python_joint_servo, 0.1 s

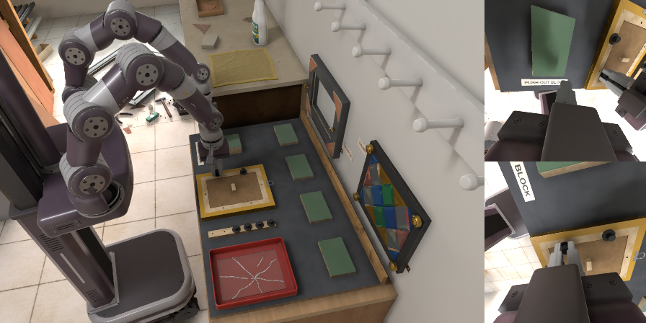R joints -14 23 28 102 0 28 -66, 412 -99 69, -1 0 -100, 99 -17 -1, 13. L joints -12 17 36 90 30 41 -21, 425 40 109, -6 -32 -95, -16 -93 33, 0. Torso joints 632. Base. Camera 261 -909 923, 20 68 -71, 94 -33 -5
right.servo_j([-0.253, 0.398, 0.484, 1.774, -0.002, 0.492, -1.150])
right.gripper.move(0.013)
left.servo_j([-0.202, 0.290, 0.635, 1.567, 0.521, 0.714, -0.374])
left.gripper.move(0.000)
torso.move(0.632)
base.move(0.000, 0.000, 0.000)

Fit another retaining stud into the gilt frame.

right.servo_j([-0.255, 0.404, 0.486, 1.770, -0.002, 0.488, -1.148])
right.gripper.move(0.000)
